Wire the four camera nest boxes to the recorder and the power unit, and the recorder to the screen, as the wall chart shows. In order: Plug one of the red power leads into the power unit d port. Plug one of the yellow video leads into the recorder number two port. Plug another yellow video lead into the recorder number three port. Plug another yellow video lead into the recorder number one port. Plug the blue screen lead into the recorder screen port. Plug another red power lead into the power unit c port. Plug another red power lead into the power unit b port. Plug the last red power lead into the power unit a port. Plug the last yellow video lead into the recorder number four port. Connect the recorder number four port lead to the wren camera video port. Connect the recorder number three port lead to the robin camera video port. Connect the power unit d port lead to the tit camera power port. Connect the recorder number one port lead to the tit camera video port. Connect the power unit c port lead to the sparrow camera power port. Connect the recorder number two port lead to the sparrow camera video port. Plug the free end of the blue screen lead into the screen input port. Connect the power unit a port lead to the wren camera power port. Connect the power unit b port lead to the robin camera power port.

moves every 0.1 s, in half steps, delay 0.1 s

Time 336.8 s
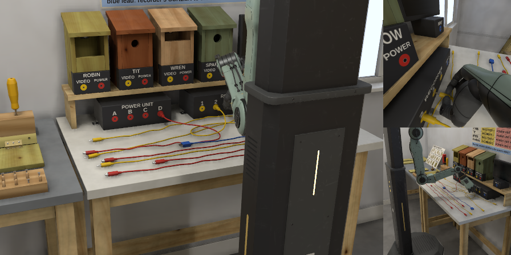C522 R543651680469586540592517534000t523542629i525566631m508554576r486551567e545614559

R499500506
R499500506500500502500
R496500504
R498498504
Ri501495497
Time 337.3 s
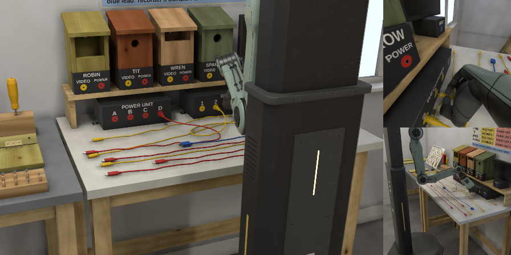C522 R542651681468586540592518534000t523541629i525566631m508554576r486551567e545614560

Rt502506498i501494497
Rt502507497i501493496
Rt502508497i501492496
Rt502509496i502492495
Rt502510496i502491495
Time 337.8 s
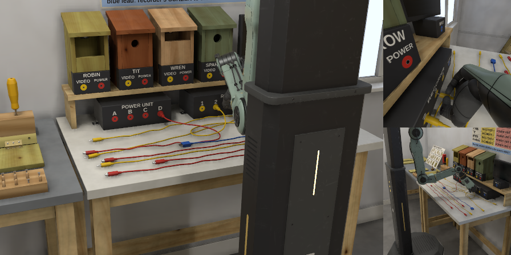C522 R542651681468586540592518535000t523541629i525566631m508554576r486551567e545614560

Rt502512494i502488493m500499501
R498500502t503519490i503482488r500500501
R496500504t503518491i504484489
R495500511t503519490i504482488
R494500517t503520489i504481487m500501499r500500499
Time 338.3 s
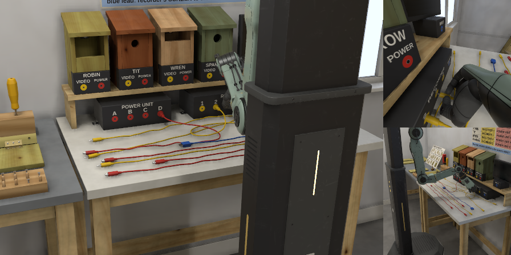C522 R542651681468586540592518534000t523542629i525566631m508553576r486552568e545614561

R494500517
R494498517
hold
R497498508t504514493i503486491
R498500502t502504499i501496498
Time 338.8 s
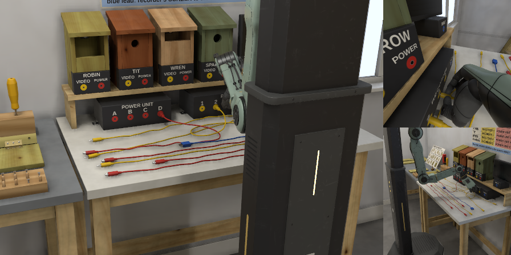C522 R541651683468586540592518534000t521542628i525566631m508554576r486551567e544614562

R501500494t501500500i501500500
R503500490t500499500i500501500
R503504488t500498500i500501500
R504506481i500502500
R504506479t501505499i501496498m500498514r500497512
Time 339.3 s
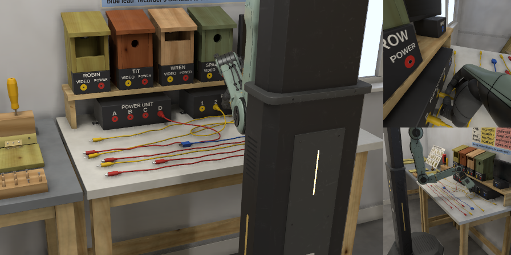C522 R542652681468586540592518535001t522540629i525568631m508554575r486551567e545614559

Rt501510496i501490495m500498510r500497509
R500502500t502514494i502487493m500499504r500499504
Rm500500496r500500497
R498500502t502509496i502491495
R496498504t501510495i501489494m500500496r500501497
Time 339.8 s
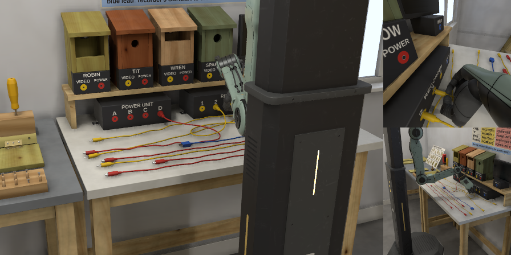C522 R542653679468586540592518534000t522544628i526565630m508552583r486549574e545614558

R495498509t502512494i502487493m500500496r500501497
R493498513t503514493i503486492r500501497
R492496517t503516491i503484490m500501497r500501497
R490496521t504518490i504482489
R486496522t504519490i504481488m500501498r500501498
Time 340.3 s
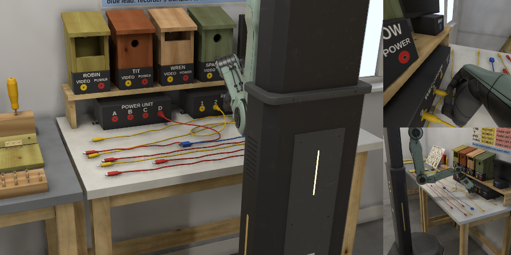C522 R542653680469586540592518534000t521545628i525565630m508553578r486550569e545614559

R488496517m500501499r500501499
R490494515502498500500
R493496511
R495496507
hold
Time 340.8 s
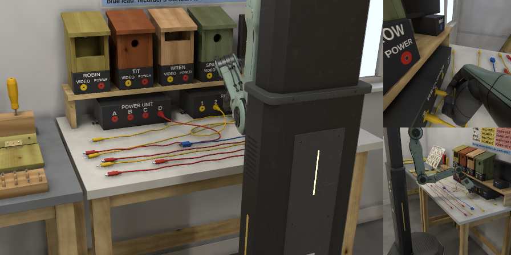C522 R542653681469586540592518534000t520546628i525565630m508554576r486551567e545614560

hold
hold
R494496505
R496496502t503510494i502490493m500499504r500499503
R496496502t503498499i500504498m500499507r500497508
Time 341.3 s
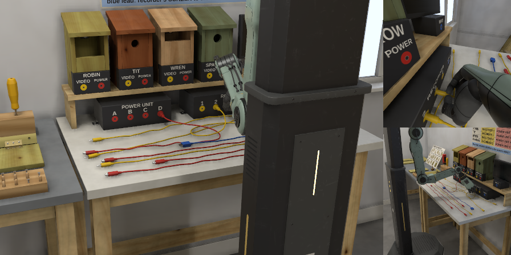C522 R542653680469586540592518534000t520546628i525565630m508554576r486551567e545614559

R496494502t502489501i499513500m499499512r500499509
R500486498502498500500t501487502i498514501r500499507
R509478489502496498500i498511501m500500506r500499505
R520466478502494498500t500496500i499503500r500499503
R533452474502490496500
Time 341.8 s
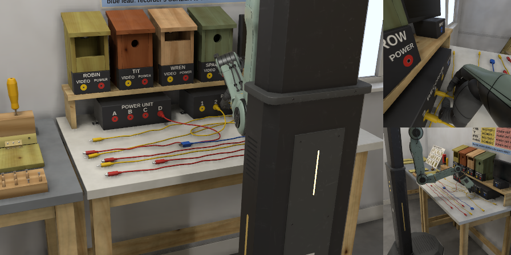C522 R542650680469586541592517536013t522534629i523579630m508553588r486549578e545614558

R553444490503484494500t500501499
R570446516505480493500t500501500i500499500
R579460539507480491500
R582474551507480491500
R587486555507480493500
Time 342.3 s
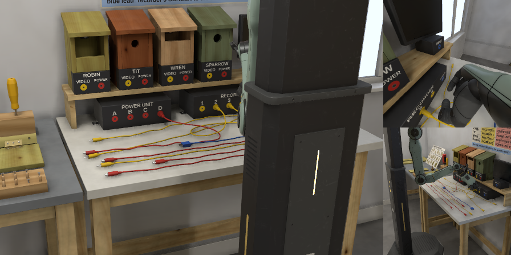C522 R560636682467586539585509552012t522534629i523579630m508553589r486548580e547614561

R589494554507484493500
R587500555505488493500
R585508557506492495500
R573528558504494498500
R554546554502496498500
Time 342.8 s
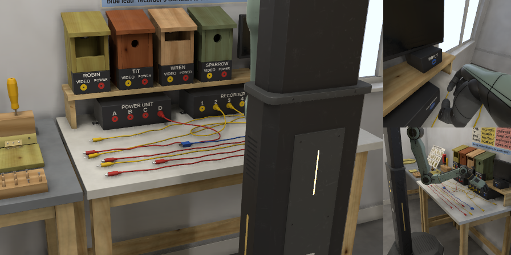C522 R584636697466586538577502564012t522534629i523579630m508553589r486548580e555611576

R527554541504496498500
R501552526
R491538511502500498500
R493520505502500498500
R496508502
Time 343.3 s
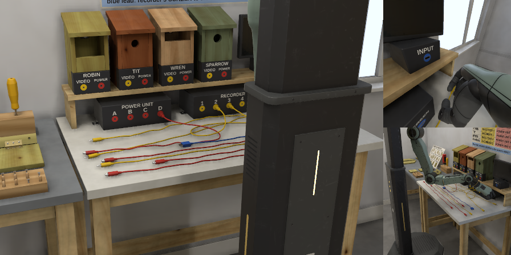C522 R589647705465586538575501566012t522534629i523579630m508553589r486548580e557609580

R498504500500500500500
hold
hold
hold
R495520509
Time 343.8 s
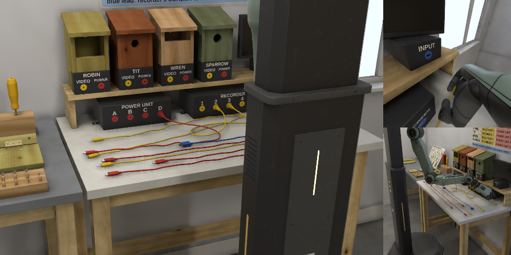C522 R589648705466586539575500566012t522534629i523579630m508553589r486548580e557609580

R492540515
R495542513
R499536506
R498526502
R500518500
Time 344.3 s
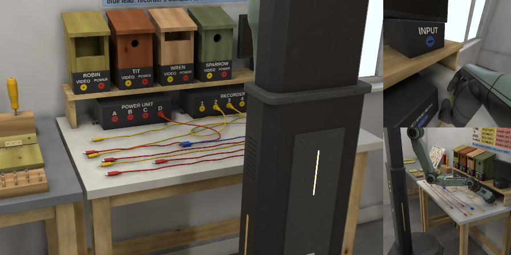C522 R587658708465586538575500566012t522534629i523579630m508553589r486548580e557609582

R503508492
R508502479
R516502460
R522502445
R524502441t499499500
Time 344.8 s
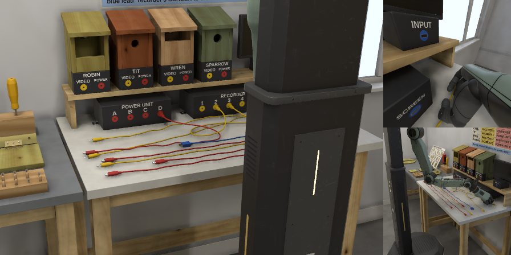C522 R591659700466586539575500566012t523535628i523579630m508553589r486548580e556611576

R522502443
R519502454
R514500464t499499501
R508492479500508500500
R501484492500516500500
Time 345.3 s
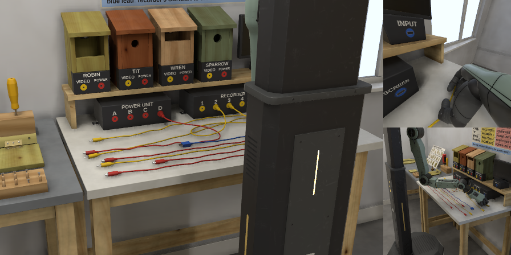C522 R595659689467585540577500564012t522534629i523579630m508553589r486548580e554613567

R500474500500526500500
R500472500500534500500
R500478500500536500500
R500484500500536500500
R500488500498538500500
